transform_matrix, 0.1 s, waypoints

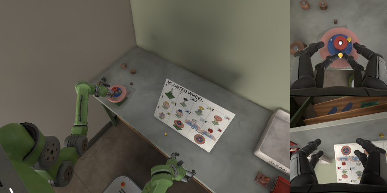R 452 -210 121, 54 -14 -83, 18 98 -5, 90, tips 19 -53 146, 18 53 146, -18 53 147, -18 -53 147. L 544 442 130, 62 1 -78, 1 -100 0, 73, tips 18 44 146, 18 -45 147, -18 -7 146, -18 18 150. Base. Camera 242 -232 1017, 38 42 -82, 65 -75 -8
right matrix: -0.821 0.179 0.541 0.452 0.123 0.983 -0.138 -0.210 -0.557 -0.046 -0.829 0.121; gripper: 0.090; thumb: 0.019 -0.053 0.146; index: 0.018 0.053 0.146; middle: -0.018 0.053 0.147; ring: -0.018 -0.053 0.147
left matrix: 0.784 0.007 0.620 0.544 0.003 -1.000 0.008 0.442 0.620 -0.005 -0.784 0.130; gripper: 0.073; thumb: 0.018 0.044 0.146; index: 0.018 -0.045 0.147; middle: -0.018 -0.007 0.146; ring: -0.018 0.018 0.150
base: 0.000 0.000 0.000

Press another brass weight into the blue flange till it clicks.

right matrix: -0.819 0.179 0.545 0.454 0.121 0.983 -0.140 -0.209 -0.561 -0.049 -0.827 0.121; gripper: 0.091; index: 0.018 0.055 0.146; middle: -0.018 0.054 0.146
left matrix: 0.789 0.007 0.614 0.544 0.001 -1.000 0.009 0.442 0.614 -0.006 -0.789 0.123; gripper: 0.072; middle: -0.018 -0.016 0.150; ring: -0.018 0.002 0.145
